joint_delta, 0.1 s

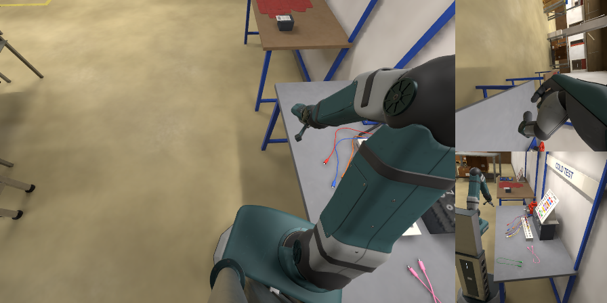R joints -9 21 127 -13 -49, 573 67 221, 35 -40 -85, 69 72 -6, 13, tips 17 27 106, 17 67 108, 6 43 74. Torso joints 747. Base. Head 21 61. Camera 1 196 840, 45 17 -88, 35 -94 0

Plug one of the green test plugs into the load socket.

R501500500500500499t500500500i500500500m500500500 B500500508
